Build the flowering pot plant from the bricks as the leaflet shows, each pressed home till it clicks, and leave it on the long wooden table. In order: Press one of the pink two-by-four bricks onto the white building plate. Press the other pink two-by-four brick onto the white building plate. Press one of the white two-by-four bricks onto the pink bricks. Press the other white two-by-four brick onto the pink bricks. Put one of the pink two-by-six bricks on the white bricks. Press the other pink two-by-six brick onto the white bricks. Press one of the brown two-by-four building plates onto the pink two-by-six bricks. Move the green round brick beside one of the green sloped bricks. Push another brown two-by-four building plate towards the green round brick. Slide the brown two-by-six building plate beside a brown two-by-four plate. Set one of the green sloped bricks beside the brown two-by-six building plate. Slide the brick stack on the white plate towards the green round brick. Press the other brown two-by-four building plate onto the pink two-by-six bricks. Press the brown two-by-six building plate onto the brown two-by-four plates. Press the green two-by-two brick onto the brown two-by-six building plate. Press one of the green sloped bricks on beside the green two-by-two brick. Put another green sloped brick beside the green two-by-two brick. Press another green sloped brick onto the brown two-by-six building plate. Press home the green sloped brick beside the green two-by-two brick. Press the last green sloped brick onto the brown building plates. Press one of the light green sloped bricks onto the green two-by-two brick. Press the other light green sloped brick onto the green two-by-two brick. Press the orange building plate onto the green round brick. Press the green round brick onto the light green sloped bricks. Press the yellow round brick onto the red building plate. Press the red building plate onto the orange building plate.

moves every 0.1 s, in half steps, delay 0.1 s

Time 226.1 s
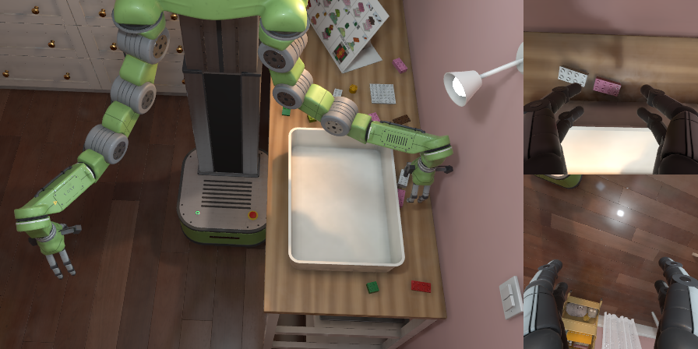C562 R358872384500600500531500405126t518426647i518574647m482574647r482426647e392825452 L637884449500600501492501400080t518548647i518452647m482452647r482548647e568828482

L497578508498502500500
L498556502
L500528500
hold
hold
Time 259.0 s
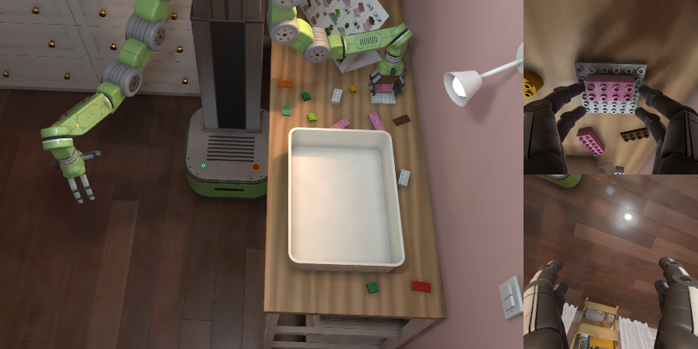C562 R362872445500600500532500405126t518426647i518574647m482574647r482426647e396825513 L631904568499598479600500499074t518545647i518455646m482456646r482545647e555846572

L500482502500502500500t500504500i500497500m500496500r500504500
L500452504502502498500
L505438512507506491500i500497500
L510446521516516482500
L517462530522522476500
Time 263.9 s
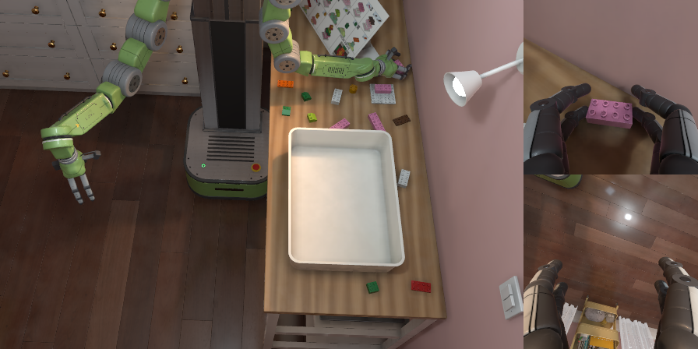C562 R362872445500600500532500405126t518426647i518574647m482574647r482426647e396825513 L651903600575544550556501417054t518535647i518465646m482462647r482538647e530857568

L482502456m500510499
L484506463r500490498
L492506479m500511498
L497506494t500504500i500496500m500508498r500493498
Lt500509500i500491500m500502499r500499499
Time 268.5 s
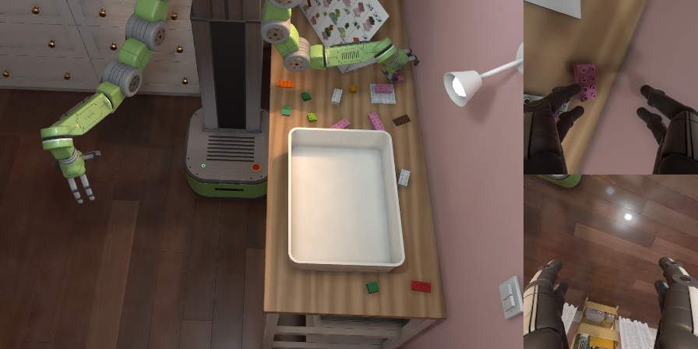C562 R362872445500600500532500405126t518426647i518574647m482574647r482426647e396825513 L649893587552579533568438540079t518548647i518453647m482453647r482548647e540854568

L503502512453440497500
L503502512456438498500
L503504514460438500500
L503504514462438502500
L503506512462436504500
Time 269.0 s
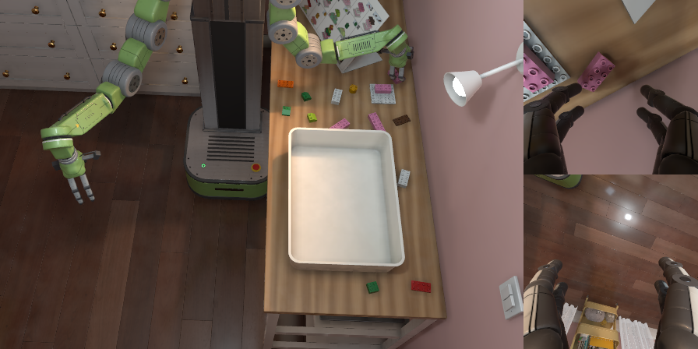C562 R362872445500600500532500405126t518426647i518574647m482574647r482426647e396825513 L649894590538589524528464589079t518548647i518453647m482453647r482548647e550851570

L503506512464434504500
L503508510468436505500
L503510508471436507500
L501510508475440509500
L500508504484462506500
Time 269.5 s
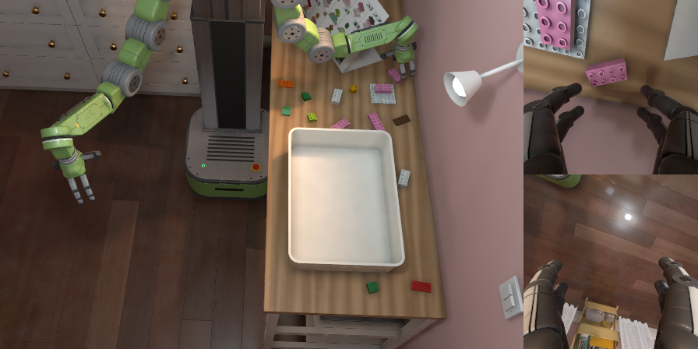C562 R362872445500600500532500405126t518426647i518574647m482574647r482426647e396825513 L650897592523596513470495595079t518548647i518453647m482453647r482548647e560847574

hold
L498500502
L498498502500500500500
hold
hold
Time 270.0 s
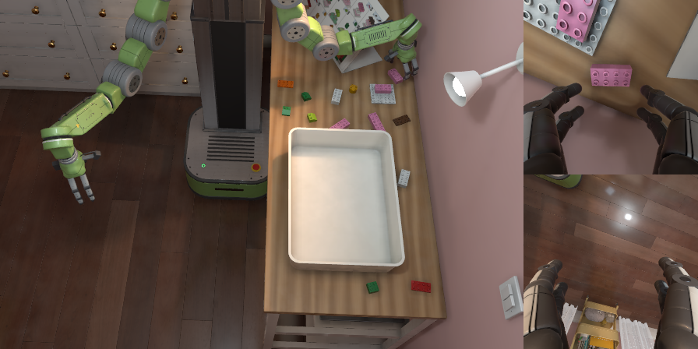C562 R362872445500600500532500405126t518426647i518574647m482574647r482426647e396825513 L650898592519598510454500589079t518548647i518453647m482453647r482548647e563846575

L498518500
L498534500t500498500i500503500m500503500r500497500
L498536500500502500500t500492500i500508500m500508500r500492500
L500528500t500489500i500511500m500511500r500489500
L498518502t500499500i500504500m500504500r500496500
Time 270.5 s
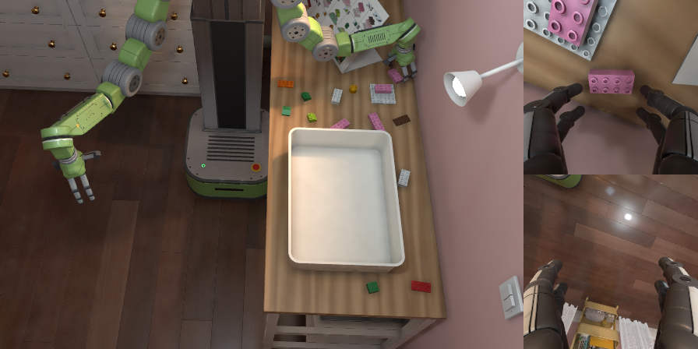C562 R362872445500600500532500405126t518426647i518574647m482574647r482426647e396825513 L650903592518598510455500589074t518545647i518455647m482456647r482545647e562847574

L498508502t500489498i500518497m500518497r500482497
L498504502t500496500i500501500m500503500r500497500
Lt500490499i500513498m500512498r500488498
Lt500481496i500525494m500519495r500481495
Lt500484497i500523495m500517496r500483496
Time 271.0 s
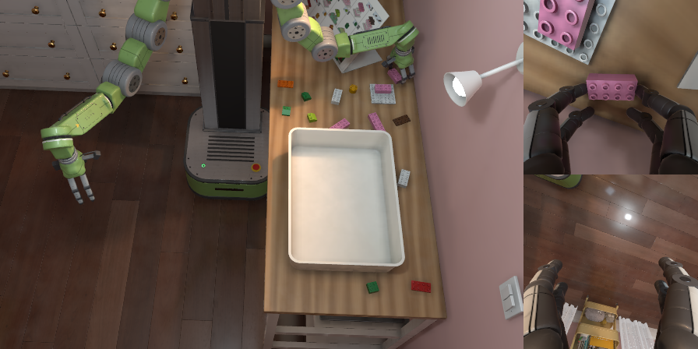C562 R362872445500600500532500405126t518426647i518574647m482574647r482426647e396825513 L650906592519598510455500589059t518538647i518463646m482472645r482529645e562847574

Li500521497m500508499r500492499
Lt500489499i500516498m500495502r500505502
Lt500491499i500512499m500491503r500509503
Lt500493499i500510499m500490502r500510502
L500496502t500494500i500508500m500492502r500508502
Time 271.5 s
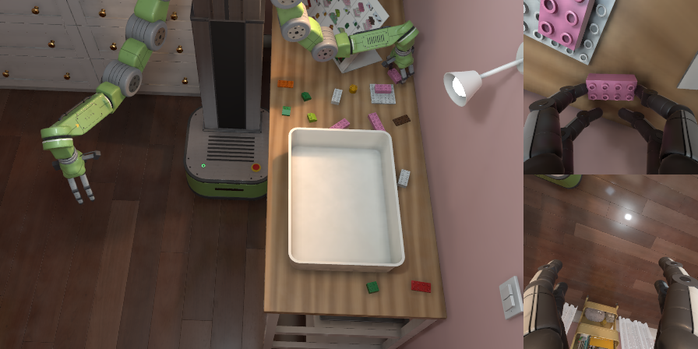C562 R362872445500600500532500405126t518426647i518574647m482574647r482426647e396825513 L650906592519598510455500589059t518538647i518463646m482480644r482520644e562847574

L500490502t501495499i500507499m500493501r500507501
L500478502t501496500i500506499m500495501r500505501
L500468502m500496501r500504501
L500462502t500496500i500505500
L498462502m500498500r500502500
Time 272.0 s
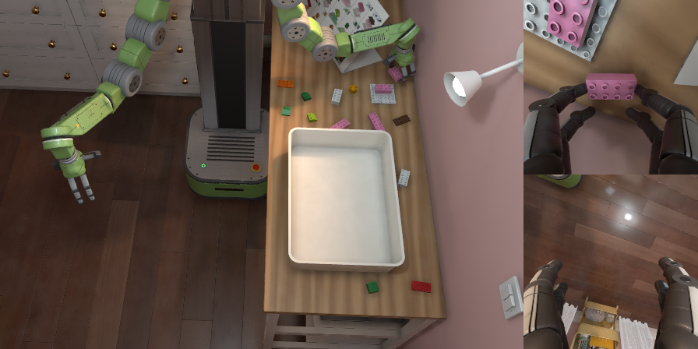C562 R362872445500600500532500405126t518426647i518574647m482574647r482426647e396825513 L650901592519598510455500589060t519538647i518462647m482469647r482531646e562847574

L498474502m500498500r500502500
Lt500497500
Li500505499
hold
L500494500500502500500t500495499i500509498m500503499r500497499
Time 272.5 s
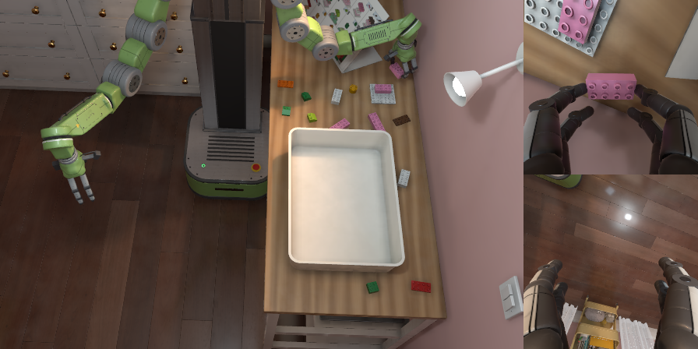C562 R362872445500600500532500405126t518426647i518574647m482574647r482426647e396825513 L649897592519598510455500589060t519538647i518462647m482467647r482533646e563846574

L498474498500518504500t500486497i501521496m500515496r500485496
L495454494501538506500t500475494i501534490m500529491r500471491
L491446487501554508500t500468490i501544484m500534486r500466486
L484448477499564510500i501544484m500523490r500477490
L479456468499568510500t500467489i501546482m500512495r500488495
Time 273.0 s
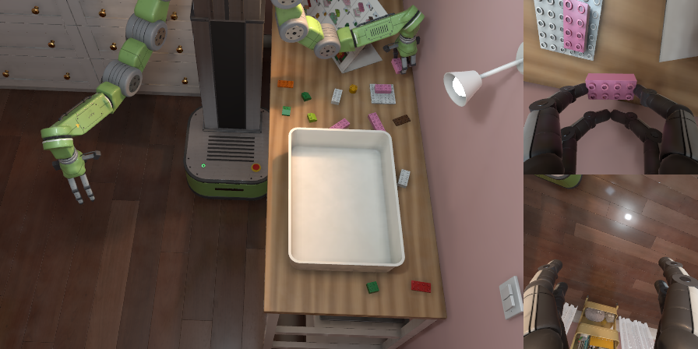C562 R362872445500600500532500405126t518426647i518574647m482574647r482426647e396825513 L648887589517598505484498599057t519536646i518463646m482494638r482506638e564844575

L476468460499570508500t500467490i501546483r500490497
L476480456499570508500i501546483m500510496
L474488456497572506500
L474494456496572504500
L474498456496572502500
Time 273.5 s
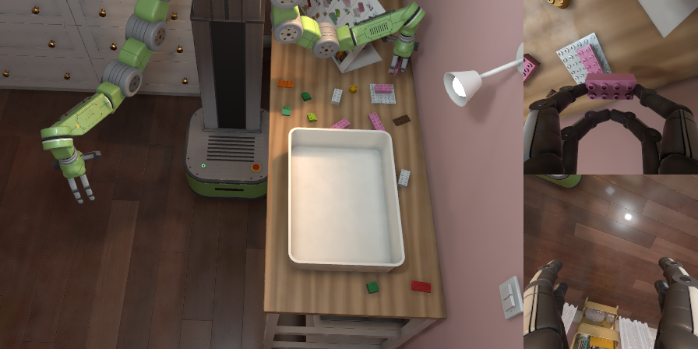C562 R362872445500600500532500405126t518426647i518574647m482574647r482426647e396825513 L641881577510599494553500585057t519536646i518463646m482494639r482505639e562841573

L474504456494572503500
L473508454492572501500t499468490i501546483m500511494r500490494
L474516456492570499500i501546483
L474526458492568497500i501546483
L478538464491566495500i501546483r500490495
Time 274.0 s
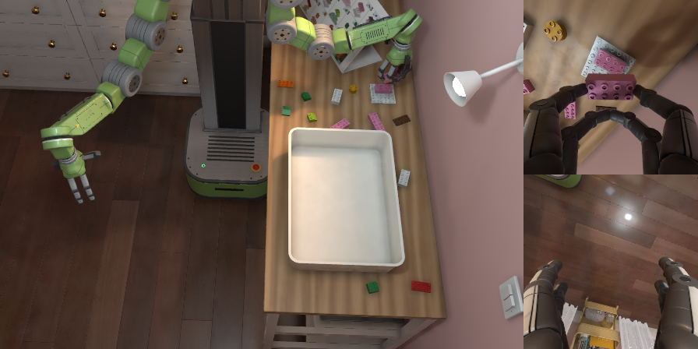C562 R362872445500600500532500405126t518426647i518574647m482574647r482426647e396825513 L633885564503599484594503534057t518536646i518463646m482494639r482505639e557841570

L483548474491560495500i501546483
L490550483493544495500i501546483
L493546493496528496500i501546483
L498526498i501546483
L500506502498504498500i501546483
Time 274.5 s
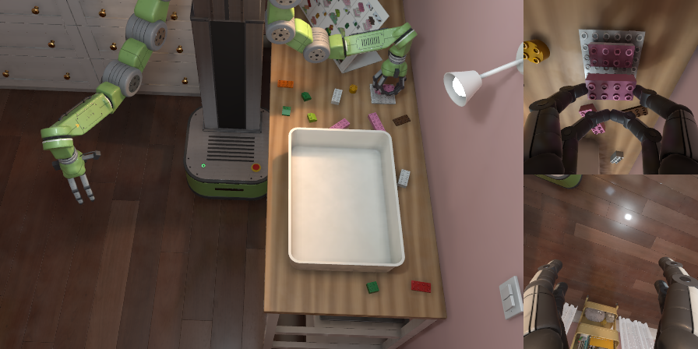C562 R362872445500600500532500405126t518426647i518574647m482574647r482426647e396825513 L631896559499598479600501499057t518536646i518463646m482494639r482505639e555844570

Li501546483
L498500502i501546483
L498502502500498500500i501546483
L498514502i501546483
L496524502502496500500
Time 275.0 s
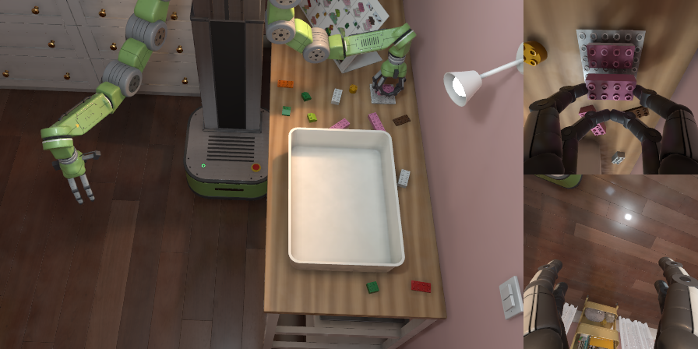C562 R362872445500600500532500405126t518426647i518574647m482574647r482426647e396825513 L631897560500598478600500499057t518536646i518463646m482494639r482505639e555844570

L498526504
L498522502
L500512502500500500500
L498508502
hold
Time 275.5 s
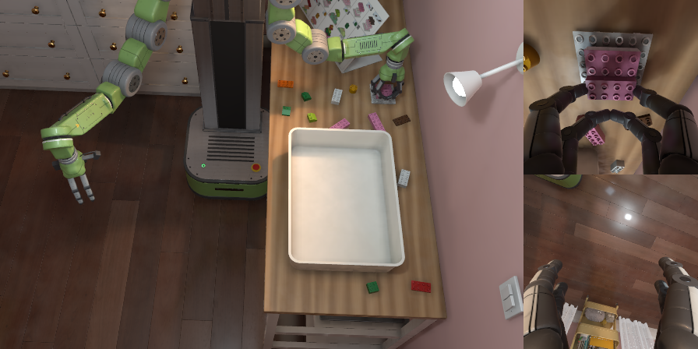C562 R362872445500600500532500405126t518426647i518574647m482574647r482426647e396825513 L631902560500598479600500500057t518536646i518463646m482494639r482505639e554846570

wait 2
L500498502
hold
L502500502
L500504502
L500504502
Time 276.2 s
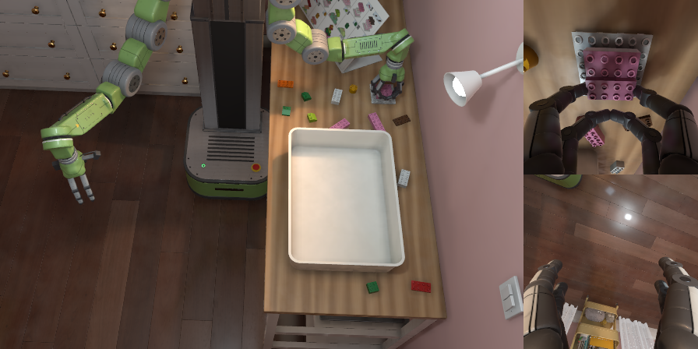C562 R362872445500600500532500405126t518426647i518574647m482574647r482426647e396825513 L631903560500598479600500500057t518536646i518463646m482494639r482505639e554846570

L500504502
L500506502
L498510502
L498516502
L498522502
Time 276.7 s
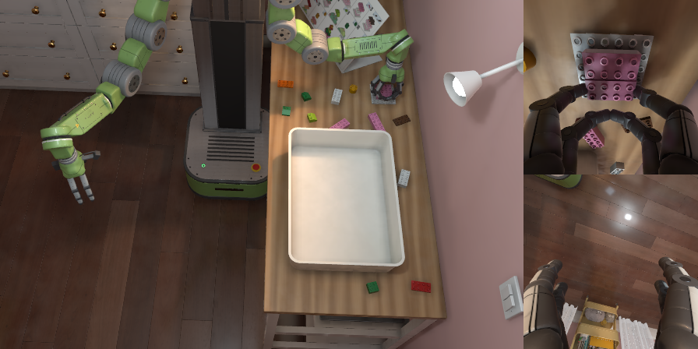C562 R362872445500600500532500405126t518426647i518574647m482574647r482426647e396825513 L631904560500598479600500500057t518536646i518463646m482494639r482505639e554846570

L498528502
L498532502
L498530500
hold
L496518502498502502500
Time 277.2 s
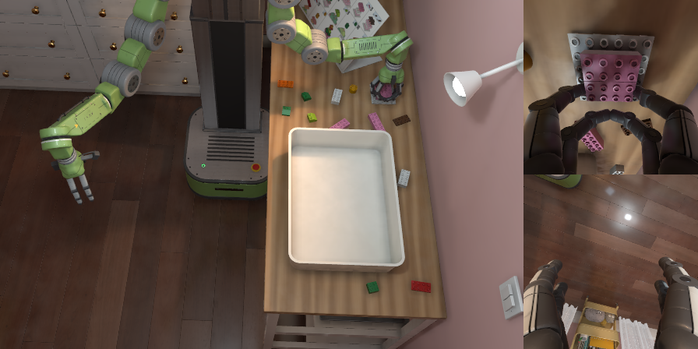C562 R361873445500600500532500405126t518426647i518574647m482574647r482426647e396825513 L631905560501598480600499500057t517535646i518462646m482494639r482505639e554846570

L496512502
L498504502
L498498502
hold
hold
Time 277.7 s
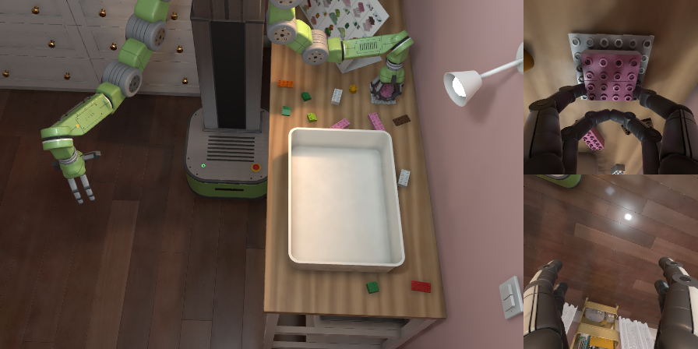C562 R362872445500600500532500405126t518426647i518574647m482574647r482426647e396825513 L631905560500598480600500500057t518535646i518462646m482494639r482505639e554846570

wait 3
Lt500483497i500525495m500506498r500495498
Lt500501500i500501500m500501500r500499500
Li500499500m500499500r500501500
Lt500501500i500499500m500499500r500501500
Lt500501500i500499500m500498500r500502500
Lt500502500i500498500m500498500r500502500
L500498500t500508500i500492500m500483504r500517504
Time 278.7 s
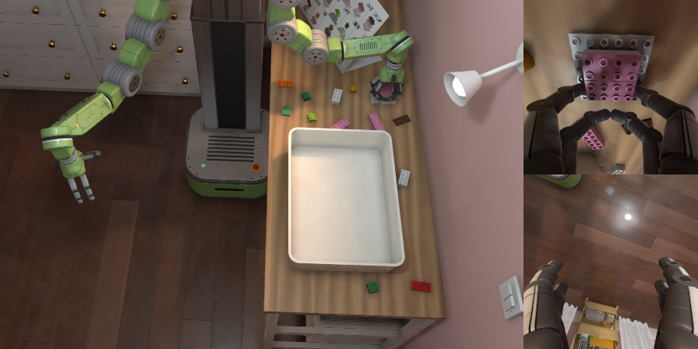C562 R362872445500600500532500405126t518426647i518574647m482574647r482426647e396825513 L631905560500598479600500499062t518538646i518460647m482492640r482507640e554846570

Lt501512500i500488500m500470506r500530506
Lt501508500i500492500m500470505r500530505
Lt501502500i500498499m500479502r500521502
Lt500497500i500503500m500489501r500511501
Lt500496500i500504500
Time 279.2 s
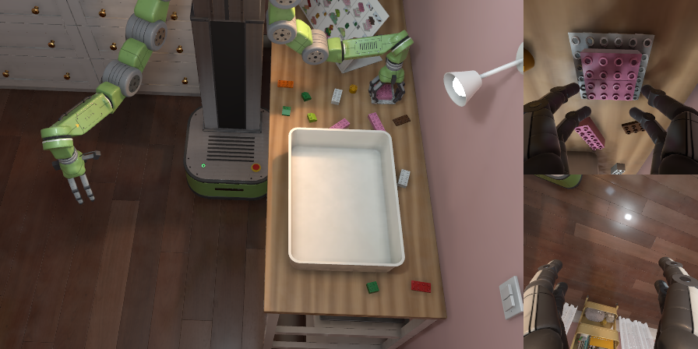C562 R362872445500600500532500405126t518426647i518574647m482574647r482426647e396825513 L631904560500598479600500499082t519548646i518450647m482461646r482538646e554846570

Li500504500r500503500
Lm500499500
L498498502i500502500r500501500
hold
hold
L500498502
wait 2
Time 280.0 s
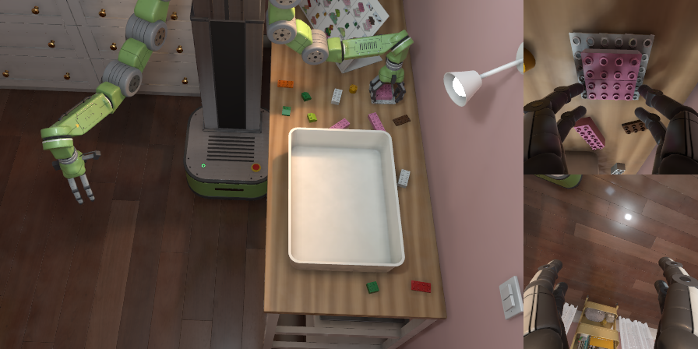C562 R362872445500600500532500405126t518426647i518574647m482574647r482426647e396825513 L631904560500598479600500499074t519545646i518455646m482456647r482544647e554846570

L496482502t500494500i500506500m500505500r500494500
L492454503t500489500i500511500m500511500r500489500
L470444503502504500500t500488500i500512500m500512500r500488500
L432456503508510499500t500493499i500510499m500510499r500490499
L406472503512514499500t500499500i500501500m500501500r500499500
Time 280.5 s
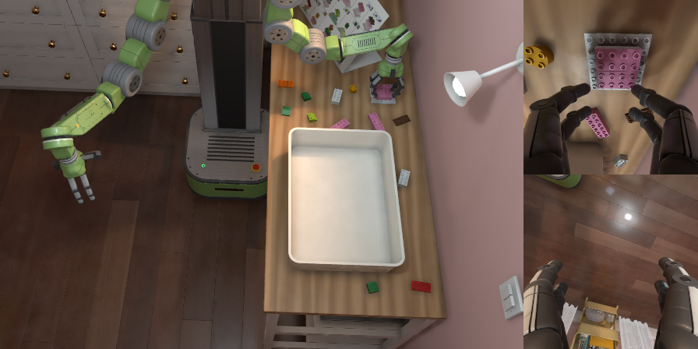C562 R362872445500600500532500405126t518426647i518574647m482574647r482426647e396825513 L626896560500598481600499498052t519533646i518466647m482466647r482534647e552845570

L396486504514518499500t500497500i500504500m500504500r500496500
L396494504514520499500t500488498i500516496m500517496r500484496
L398500504514520501500t500499500i500501500m500501500r500499500
L402506504514518501500r500504501
L406514505512518503500i500492502m500491502
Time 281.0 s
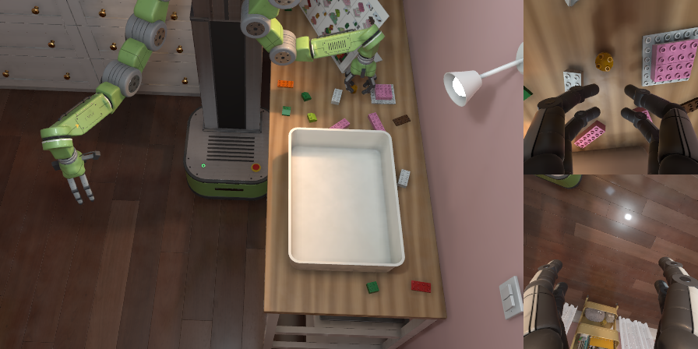C562 R362872445500600500532500405126t518426647i518574647m482574647r482426647e396825513 L599893562501600494598498481037t519527646i518474645m482475645r482525645e526846568

L420520506510514503500
L444526504506508501500
L468526503
hold
hold
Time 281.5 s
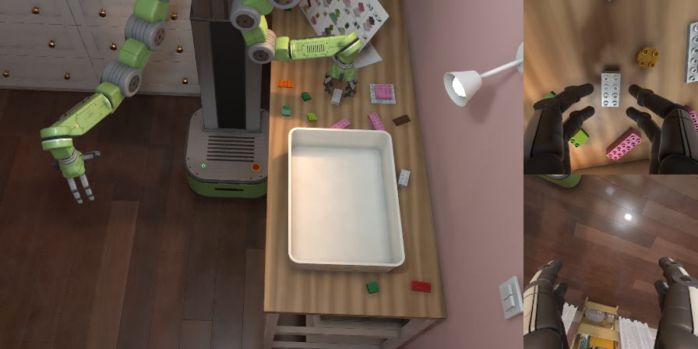C562 R361872445500600500532500405126t518426647i518574647m482574647r482426647e396825513 L583898562500600500596500473046t519531646i518469646m482469647r482531647e508846570

hold
L500500500
L500510502
L500528502
L500538502t500496500i500505500m500505500r500495500
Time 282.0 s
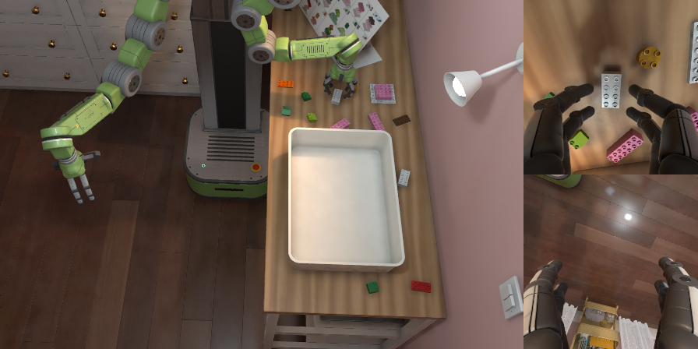C562 R362872445500600500532500405126t518426647i518574647m482574647r482426647e396825513 L583900562500600500596500473046t519531646i518469646m482469647r482531647e508846570

L502534502
L502524502500500500500t500496500m500505500r500495500
L500514502t500496500i500505500m500505500r500495500
L498508502t500496500m500505500r500495500
L500504502t500496500i500505500m500505500r500495500
